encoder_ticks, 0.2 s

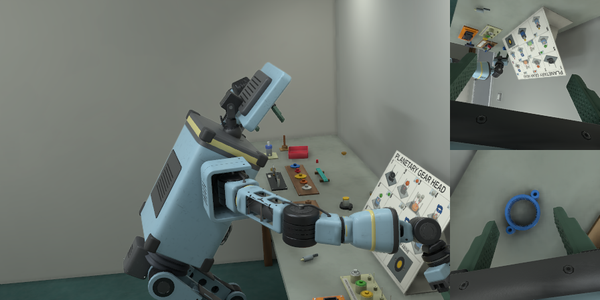R joints 122 77 -94 62 -111 63 48, 530 -766 858, 29 -43 -86, -83 -55 -1, 67. L joints 117 58 -26 136 119 -81 13, 325 152 1154, 29 -73 -62, 95 29 12, 110. Torso joints 328. Base. Camera -234 -1737 1645, 18 94 -29, 97 -22 -8
3431,2925,983,2756,791,2768,2593,67,3381,2710,1758,3599,3397,1123,2192,110,328,0,0,2048

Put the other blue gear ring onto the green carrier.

3426,2914,983,2737,795,2762,2589,67,3381,2710,1757,3599,3397,1123,2191,110,328,0,0,2048
